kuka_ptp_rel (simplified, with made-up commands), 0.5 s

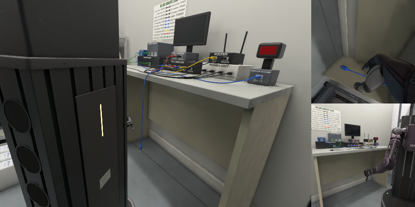R joints 37 6 129 75 -118 -50 40, -14 -415 515, -69 49 -53, -57 -82 0, 25, tips 12 14 104, 12 66 105, 5 36 62, -8 34 56, -18 32 49. Torso joints 517. Base. Camera -382 261 939, 28 -91 -31, -95 -31 6

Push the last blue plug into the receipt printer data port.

PTP_REL {A1 0.69, A2 -0.13, A3 0.25, A4 1.24, A5 -0.05, A6 0.53, A7 -0.69}
GRIP(24.9)
SET_torso({t1 -23.3})
